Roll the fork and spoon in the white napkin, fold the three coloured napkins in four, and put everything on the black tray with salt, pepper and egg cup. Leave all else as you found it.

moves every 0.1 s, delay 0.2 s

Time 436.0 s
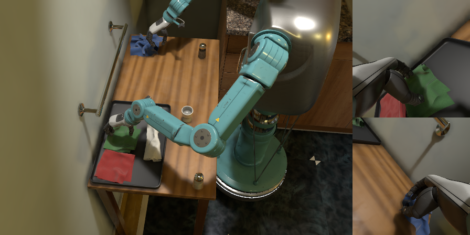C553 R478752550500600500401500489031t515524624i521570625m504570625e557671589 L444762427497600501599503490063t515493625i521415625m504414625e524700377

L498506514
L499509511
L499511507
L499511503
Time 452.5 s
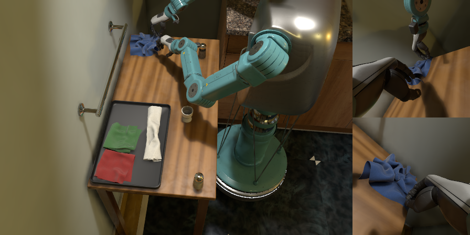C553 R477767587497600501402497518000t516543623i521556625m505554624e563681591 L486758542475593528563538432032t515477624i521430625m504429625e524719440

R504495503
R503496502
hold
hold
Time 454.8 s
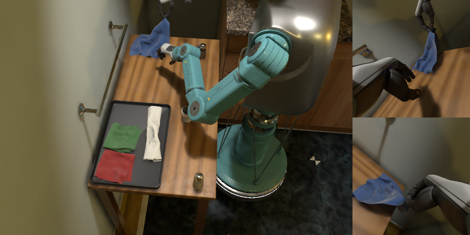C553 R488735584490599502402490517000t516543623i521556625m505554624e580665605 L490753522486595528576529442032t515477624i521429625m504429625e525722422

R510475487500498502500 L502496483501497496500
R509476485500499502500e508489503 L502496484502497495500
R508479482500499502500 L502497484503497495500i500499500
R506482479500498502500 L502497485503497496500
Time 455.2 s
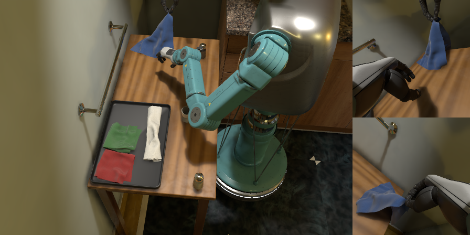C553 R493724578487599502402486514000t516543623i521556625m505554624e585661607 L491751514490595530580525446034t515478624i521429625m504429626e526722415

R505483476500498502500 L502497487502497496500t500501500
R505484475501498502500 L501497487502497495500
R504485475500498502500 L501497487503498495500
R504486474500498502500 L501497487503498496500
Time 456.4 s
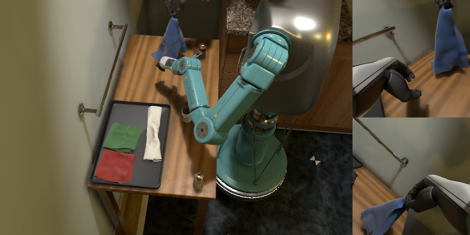C553 R497708546477597502403477509000t516543623i521556625m505554624e576656603 L493747499503591542590516458036t515478624i521428625m504428626e530720399

R501499490 L500499497
R500499495
R500499499
hold
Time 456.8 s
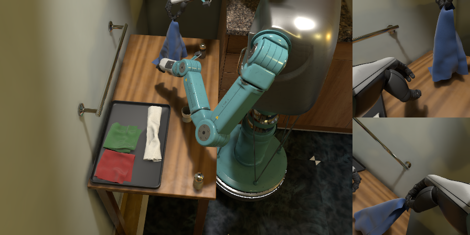C553 R498707540476597502403476509000t516543623i521556625m505554624e571656600 L493747498504590544591515461036t515478624i521428625m504428626e531720396

hold
hold
hold
hold
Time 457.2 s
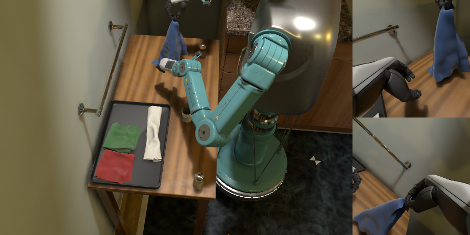C553 R498707540476597502403476509000t516543623i521556625m505554624e570656600 L493747498504590544591515461036t515478624i521428625m504428626e531720396

hold
hold
hold
hold
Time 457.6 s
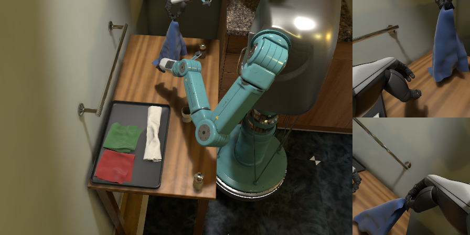C553 R498707540476597502403476509000t516543623i521556625m505554624e570656600 L493747498504590544591515461036t515478624i521428625m504428626e531720396

hold
hold
hold
hold
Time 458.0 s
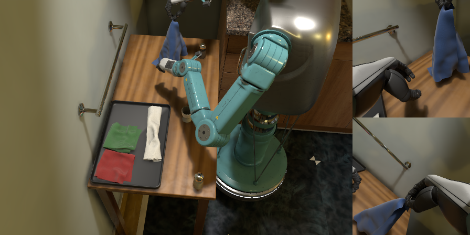C553 R498707540476597502403476509000t516543623i521556625m505554624e570656600 L493747498504590544591515461036t515478624i521428625m504428626e531720396

hold
hold
hold
hold
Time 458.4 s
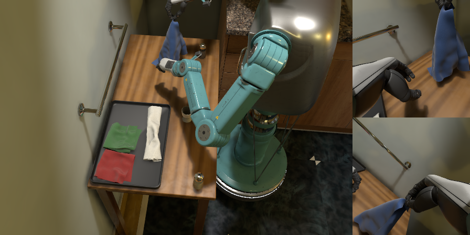C553 R498707540476597502403476509000t516543623i521556625m505554624e570656600 L493747498504590544591515461036t515478624i521428625m504428626e531720396

hold
hold
hold
R499499500500502500500 L500500500501499499500
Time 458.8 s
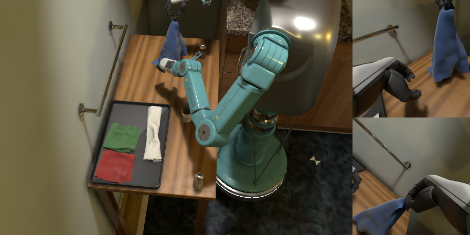C553 R498707540476597502403476509000t516543623i521556625m505554624e570656600 L493747498504590544591515461036t515478624i521428625m504428626e531720396

R499498500500503500500 L500499500502498499500
R498497500500506500500e493495495 L500498500503497499500
R497495500499509500500 L500497500504496498500
R496494500499511500500 L500496500506495498500
R496494499499512500500 L500496499507494497500e507503497
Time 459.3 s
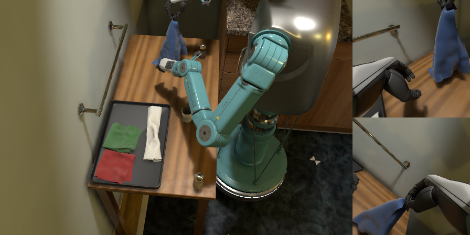C553 R497706540476597503404476513000t516543623i521556625m505554624e569655599 L493747498505588546592514463036t515478624i521428625m504428626e532721396

R496493500499513500500 L500496500507494497500e507504497
R495493500499513500500 L500496500507494497500e509505499
R495493500499513500500 L500496500508494497500e511506500
R496492500499513500500 L500495500508493497500e512505500
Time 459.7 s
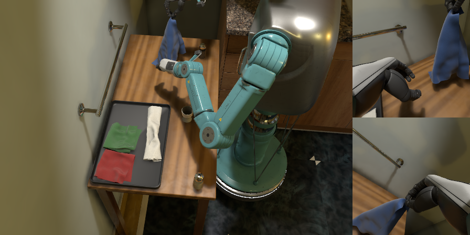C553 R496704540477597505408477530000t516543623i521556625m505554624e564654595 L493745498504584555595514472036t515478624i521428625m504428626e535722395

R496492500498513500500 L500495500507493498500
R495493500498513500500 L501496501507494498500
R495494500499513499500 L501497500507494498500
R495494500499513500500 L500497500506494498500
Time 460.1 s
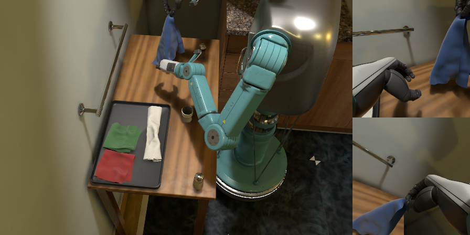C553 R494700540478597507415477547000t515543622i521556625m505554624e558653591 L493742498502577564598512483036t515478624i521428625m504428626e540724395

R496495499499513500500 L500497500506495498500
R497497499498513500500e490498489 L500497501505496499500
R496498499498513500500 L501498501505496499500
R496497499498513501500e491491487 L501498501504496499500
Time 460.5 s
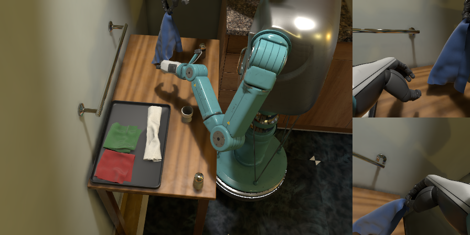C553 R492698540480598509425479563000t515543622i521555625m505554624e553652586 L493741499498571571599510492036t515478624i521428625m504428626e545726396

R496497499498513501500e492487487 L501498501504496499500
R497497499498513500500e493485487 L501498501504496500500
R497498499498513500500e493486486 L501499501505496499500
R496497499498513500500e494485486 L500498501504496499500
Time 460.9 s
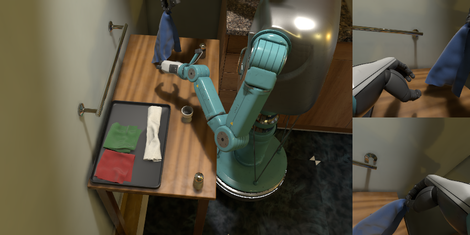C553 R490697540481598509439481577000t515543622i521555625m505554624e550649580 L493740499495566575600509498036t515478624i521428625m504428626e549728397

R496498499498512500500e494486485 L500498500504496500500
R496498499498512501500e495484485 L500498501504496500500
R496498499498513501500e494486483 L501499501504496499500
R496497499498513500500e495488484 L501498501505496499500
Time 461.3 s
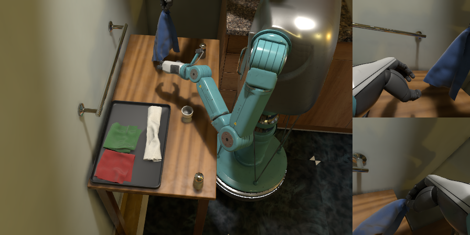C553 R489696540483598510454483587000t515543622i521555625m505554624e547643574 L493739500491561578600508504036t515478624i521428625m504428626e553730399

R496497499498513500500e496489485 L501498501505496500500
R497497499498513501500e495493485 L501499501504496499500
R497498499498513500500e496495487 L501499501504496499500
R496498500498513500500i499489496e496493485 L500498501504496499500
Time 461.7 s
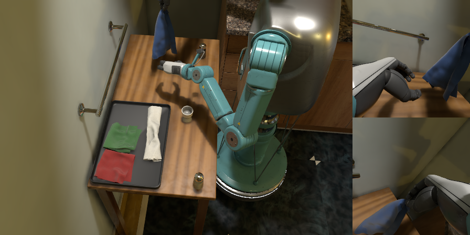C553 R487695539484598510472486595000t515543622i521555625m505554624e545638568 L494738500487556582599507511036t515478624i521428625m504428626e558731401

R496497499498513500500e496494485 L500498501504496500500
R496497499498512501500 L501498500504496500500
R497498499499511501500m500496498e496499488 L501499501504496499500
R497499499499510500500e499495489 L500499501504497499500
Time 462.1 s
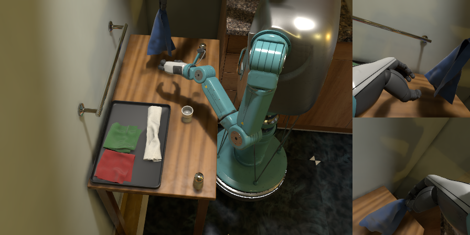C553 R486694539486598510490489599000t515543622i521555625m505554624e543635562 L494737501483552584598505517036t515478624i521428625m504428626e563733404

R498498500499507500500 L500499501503498500500
R499498500499504500500
R500500500
R499501500500501500500
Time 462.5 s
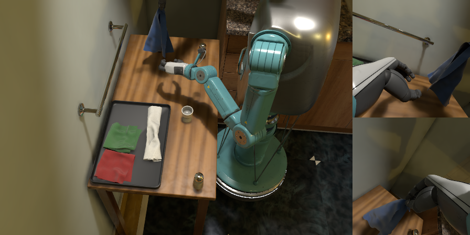C553 R485693539486599510504491599000t515543622i521555625m505554624e542634557 L494736501480547586598503521036t515478624i521428625m504428626e567733406

hold
R500500500
hold
hold
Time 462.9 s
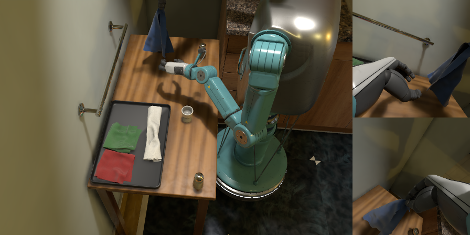C553 R485693539486599510506491599000t515543622i521555625m505554624e541635557 L494736501480547586598503521036t515478624i521428625m504428626e567733406

hold
hold
hold
hold
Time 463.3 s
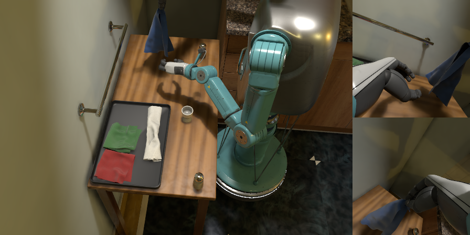C553 R485693539486599510506491599000t515543622i521555625m505554624e541635557 L494736501480547586598503521036t515478624i521428625m504428626e567733406

hold
hold
hold
hold
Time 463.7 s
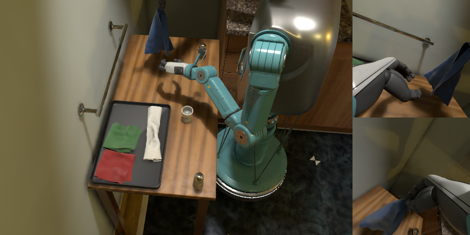C553 R485693539486599510506491599000t515543622i521555625m505554624e541635557 L494736501480547586598503521036t515478624i521428625m504428626e567733406

hold
hold
hold
hold
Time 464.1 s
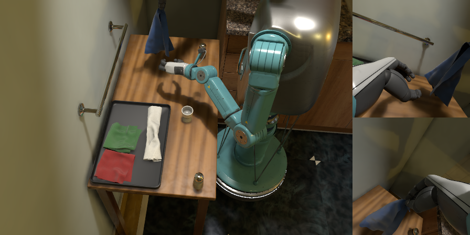C553 R485693539486599510506491599000t515543622i521555625m505554624e541635557 L494736501480547586598503521036t515478624i521428625m504428626e567733406

hold
hold
hold
hold
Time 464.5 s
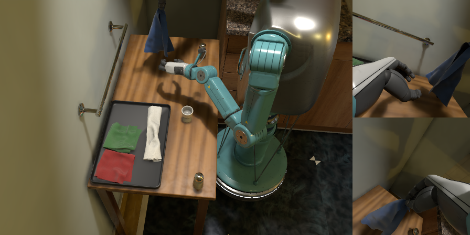C553 R485693539486599510506491599000t515543622i521555625m505554624e541635557 L494736501480547586598503521036t515478624i521428625m504428626e567733406

hold
hold
hold
hold
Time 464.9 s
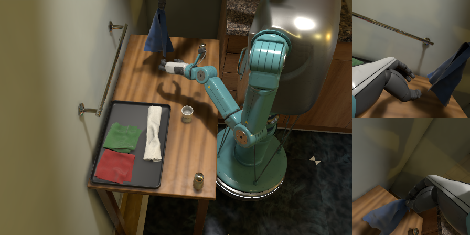C553 R485693539486599510506491599000t515543622i521555625m505554624e541635557 L494736501480547586598503521036t515478624i521428625m504428626e567733406

hold
L500500502501499500500
L499501505
L497502509501498499500
L496502513502498499500e495502511
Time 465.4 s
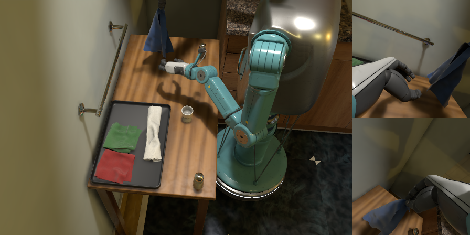C553 R485693539486599510506491599000t515543622i521555625m505554624e541635557 L494736502479546586597503522036t515478624i521428625m504428626e567734407

L496502515503497499500e490501510
L495502515503497500500e489501509
L495502515503498500500e489501510
L495503516503498500500e488501510
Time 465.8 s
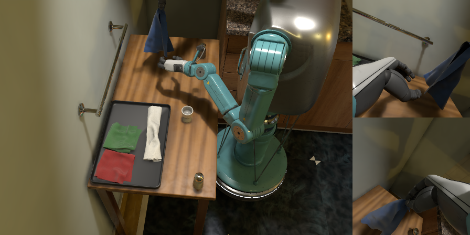C553 R485693539486599510506491599000t515543622i521555625m505554624e542635557 L492737507477544587597501526036t515478624i521428625m504428626e566734411

L495504516502498499500e487500510
L496505515e485499509
L496506514501499500500e484499507
L496507514i500501500m500501500e484498507
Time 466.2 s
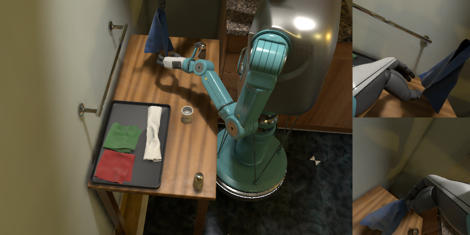C553 R485693539486599510506491599000t515543622i521555625m505554624e541635557 L490738514474541587596500528036t515478624i521428625m504428626e561735416

L495507514e488499510
L495506514
L496506514
L497505513
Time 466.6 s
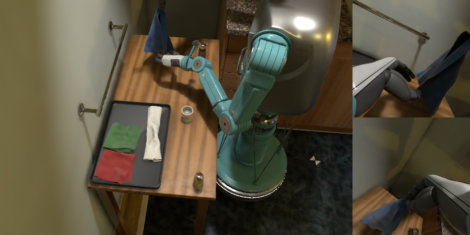C553 R485693539486599510506491599000t515543622i521555625m505554624e541635557 L488741520474540588596500529035t515479624i521429625m504428626e555734419

L497505510t500499500
L498503506
L499502503
hold
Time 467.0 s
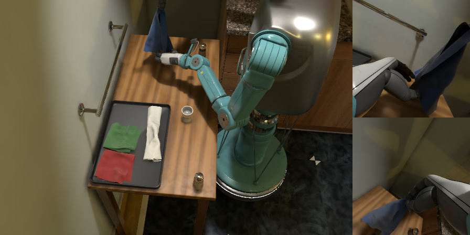C553 R485693539486599510506491599000t515543622i521555625m505554624e541635557 L487743525474540588596500529034t515478624i521429625m504428626e554734424

hold
hold
hold
hold
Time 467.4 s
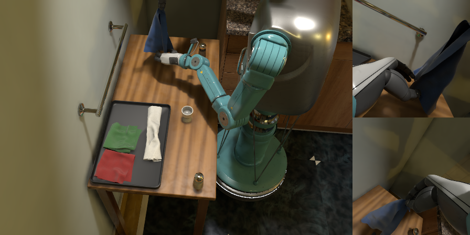C553 R485693539486599510506491599000t515543622i521555625m505554624e541635557 L486744525474540588596500529034t515478624i521429625m504428626e554734425

hold
hold
hold
hold
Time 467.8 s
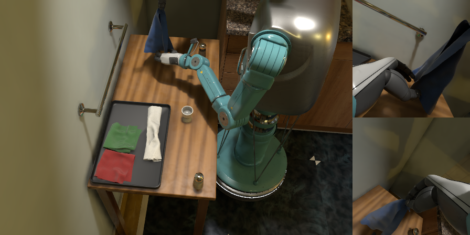C553 R485693539486599510506491599000t515543622i521555625m505554624e541635557 L486744525474540588596500529034t515478624i521429625m504428626e554734425

hold
Lt500496500i500505500m500506500
hold
Li500505500m500506500
Lt500497501i500505500m500506500
Lt500497501i500505500m500506500
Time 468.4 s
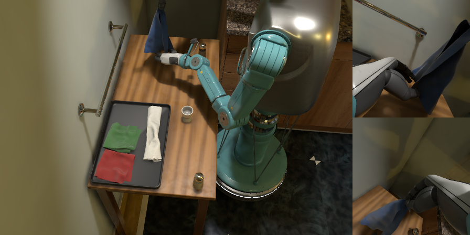C553 R485693539486599510506491599000t515543622i521555625m505554624e541635557 L486744525474540588596500529026t515474624i521433625m504434626e554734425

Lt500496500i500506500m500506500
Lt500494500i500506500m500506500
Lt500494500i500506500m500506500
Lt500495500i500506500m500506500
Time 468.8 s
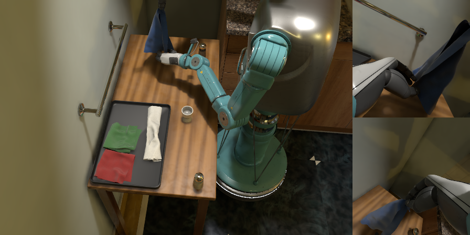C553 R485693539486599510506491599000t515543622i521555625m505554624e541635557 L486744525474540588596500529016t515471625i521439626m504440626e554734425

Lt500494500i500506500m500506500
Lt500494500i500506500
Lt499494499i500507499m500505499
Lt499494499i500507498m500505499
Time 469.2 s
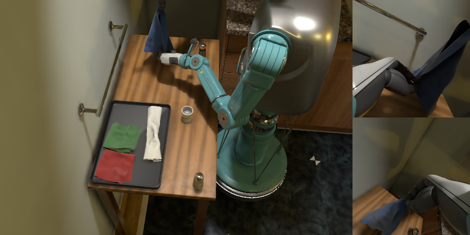C553 R485693539486599510506491599000t515543622i521555625m505554624e541635557 L486744525474540588596500529002t516464625i521446626m504448626e554734425

Lt500493499
Lt500494498m500501499
Lt502486495i499509496m500504497
Lt503479492i498514494m501507496
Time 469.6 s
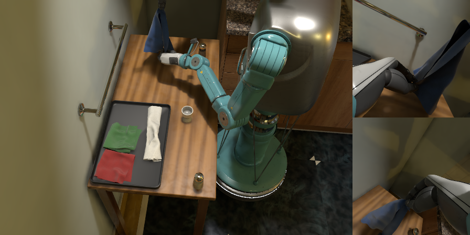C553 R485693539486599510506491599000t515543622i521555625m505554624e541635557 L486744525474540588596500529000t514462625i522450626m504451626e554734425

Lt503477491i498515493
hold
hold
hold
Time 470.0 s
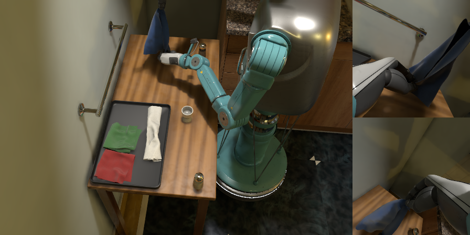C553 R485693539486599510506491599000t515543622i521555625m505554624e541635557 L486744525474540588596500529000t513461625i520451625m505452625e554734425

hold
hold
hold
hold
